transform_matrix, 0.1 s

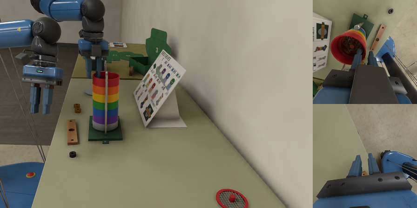R 435 -361 185, 0 -34 -94, -100 -1 0, 22. L 521 -124 230, 0 0 -100, -87 -50 0, 22. Base. Camera 772 -1018 513, -1 92 -38, 99 5 9
right matrix: 0.009 -1.000 0.003 0.435 -0.941 -0.009 -0.339 -0.361 0.339 0.000 -0.941 0.185; gripper: 0.022
left matrix: 0.498 -0.867 0.001 0.521 -0.867 -0.498 0.001 -0.124 0.000 -0.002 -1.000 0.230; gripper: 0.022
base: 0.000 0.000 0.000

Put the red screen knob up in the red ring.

right matrix: 0.009 -1.000 0.003 0.434 -0.941 -0.009 -0.339 -0.361 0.339 0.000 -0.941 0.185
left matrix: 0.498 -0.867 0.000 0.519 -0.867 -0.498 0.002 -0.120 -0.002 -0.001 -1.000 0.250
